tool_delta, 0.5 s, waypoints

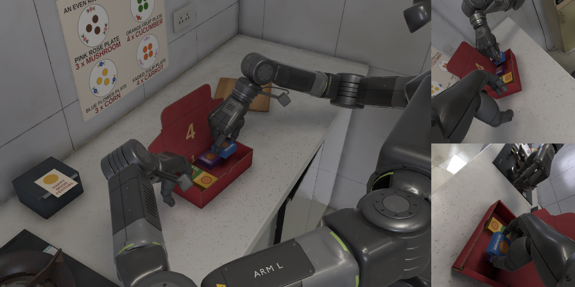R 25 685 862, -13 98 11, -65 0 -76, 30, tips 15 14 125, 15 73 125, 7 45 63, -10 43 56, -22 42 51. L -83 656 660, 6 99 12, -42 14 -90, 40, tips 15 -19 124, 24 -74 125, 6 -74 125, -10 -40 66, -21 -39 60. Base. Camera 777, 0 62 79, 100 0 0

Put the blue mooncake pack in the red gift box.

R512499542500500499485t500512499i501488498r500500500l500500500 L500500500500500500501t500500500i500499500m500499500r500500500l500500500 B500500500
